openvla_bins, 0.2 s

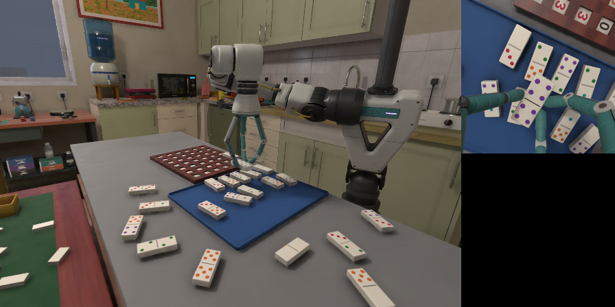R 41 26 713, -2 95 30, 81 -16 57, 24, tips 0 -28 199, 9 10 197, -9 10 197. Base. Camera 330, 2 -95 -30

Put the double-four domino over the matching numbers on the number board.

110 121 133 128 130 129 14 128 128 128 128 128 128 128 128 128 128 128 128
